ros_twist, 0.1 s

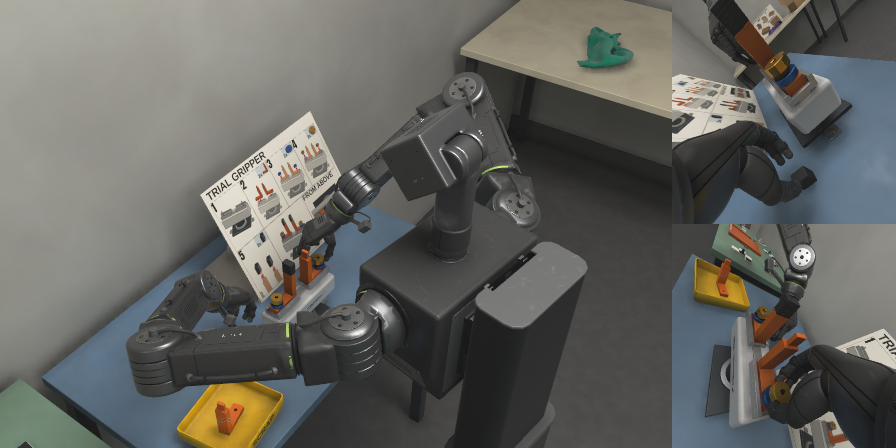R 437 -59 903, -1 0 -100, 52 85 -1, 21, tips 12 23 104, 20 56 105, 5 56 104, -8 34 55, -18 33 49. L 480 139 813, 0 0 -100, -17 98 0, 27, tips 12 -20 104, 20 -59 106, 5 -59 105, -8 -34 55, -18 -33 50. Base. Camera -456 753 2035, 55 -53 -65, -70 -71 -1

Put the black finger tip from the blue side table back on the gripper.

right_twist: {linear: {x: 0.007, y: 0.001, z: 0.004}, angular: {x: -0.01, y: -0.06, z: -2.08}}
right_gripper: {position: 0.003}
right_thumb: {thumb_x: 0.016, thumb_y: 0.066, thumb_z: -0.059}
right_index: {index_x: -0.007, index_y: -0.041, index_z: -0.019}
right_middle: {middle_x: -0.001, middle_y: -0.040, middle_z: -0.021}
right_ring: {ring_x: 0.000, ring_y: 0.000, ring_z: 0.000}
right_little: {little_x: 0.004, little_y: 0.000, little_z: -0.009}
left_twist: {linear: {x: -0.001, y: -0.004, z: 0.001}, angular: {x: 0.00, y: 0.00, z: 0.00}}
left_gripper: {position: 0.027}
left_thumb: {thumb_x: 0.000, thumb_y: 0.000, thumb_z: 0.000}
left_index: {index_x: 0.000, index_y: 0.000, index_z: 0.000}
left_middle: {middle_x: 0.000, middle_y: 0.000, middle_z: 0.000}
left_ring: {ring_x: 0.000, ring_y: 0.000, ring_z: 0.000}
left_little: {little_x: 0.000, little_y: 0.000, little_z: 0.000}
cmd_vel: {linear: {x: 0.000, y: 0.000}, angular: {z: 0.00}}
